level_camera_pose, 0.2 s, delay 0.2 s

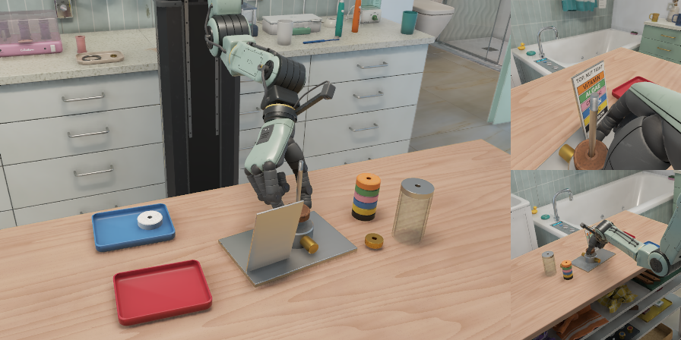R 88 512 793, 40 85 -34, -66 0 -75, 24, tips 18 25 149, 21 85 150, 8 52 82, -14 48 73. Camera 1438, 1 48 88, 100 -3 0
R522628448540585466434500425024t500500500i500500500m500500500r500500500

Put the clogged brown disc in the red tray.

R522616448540585465434500425009t503523495i503477494m500501494r500502495
